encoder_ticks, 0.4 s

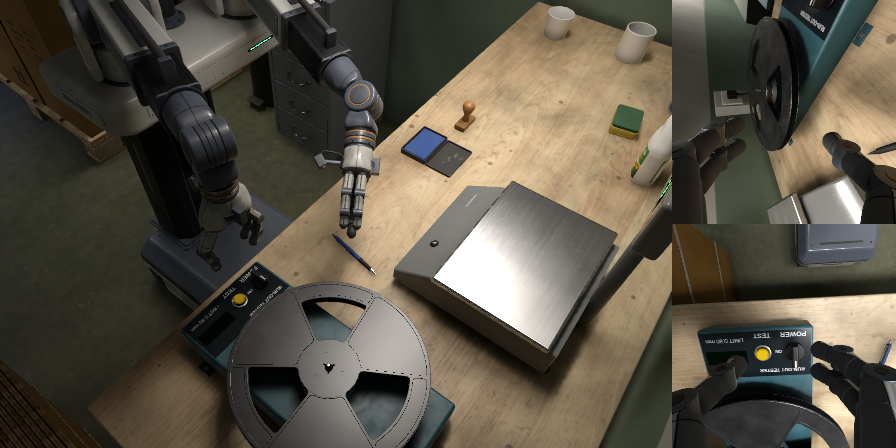R joints 19 94 92 0 -94 -109, 532 -340 159, 0 0 -100, 0 100 0, 61, tips 0 -45 146, 12 33 147, -12 33 147. L joints -17 80 109 60 -41 -74, 663 -170 159, 47 -75 -46, -25 39 -89, 73, tips 0 46 145, 12 -44 146, -12 -45 147. Torso joints 708. Camera 1014 -648 897, -40 49 -78, 78 63 0
2268,3119,92,2046,977,804,61,0,-45,146,12,33,147,-12,33,147,1849,2954,109,2734,1576,1208,73,0,46,145,12,-44,146,-12,-45,147,708

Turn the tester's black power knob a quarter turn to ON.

2239,3062,113,2048,1038,833,34,0,-28,146,12,22,147,-12,22,147,1853,2981,104,2668,1550,1268,75,0,47,145,12,-45,146,-12,-45,146,708
